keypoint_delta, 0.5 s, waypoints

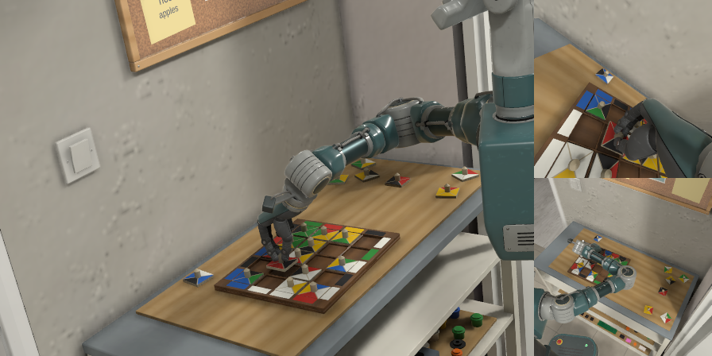R -103 802 1572, 0 100 0, -73 1 69, 5, tips 15 35 124, 24 54 125, 6 56 125, -10 42 58, -21 41 52. Base. Camera 1691, -6 37 93, 99 16 0

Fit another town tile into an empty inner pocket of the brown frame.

R502513499497500503503500495t501508497i499496498m500496498r500500500l500500500 B500500500
